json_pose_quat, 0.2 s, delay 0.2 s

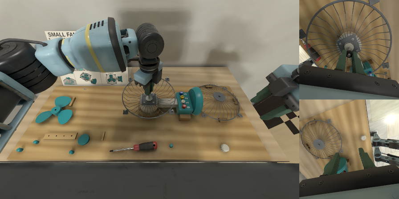R 374 -349 228, 1 1 -100, -100 7 -1, 52. L 500 3 162, 0 0 -100, 81 -58 0, 16. Base. Head 0 55. Camera 201 0 516, 58 0 -82, 0 -100 0
{"right": {"position": [0.374, -0.349, 0.228], "rotation": [0.006, -0.683, 0.730, 0.001], "gripper": 0.052}, "left": {"position": [0.500, 0.003, 0.162], "rotation": [0.002, -0.889, -0.458, 0.000], "gripper": 0.016}, "base": [0.000, 0.000, 0.000], "head": [0.001, 0.954]}

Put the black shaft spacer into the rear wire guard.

{"left": {"position": [0.500, 0.003, 0.151], "gripper": 0.000}}
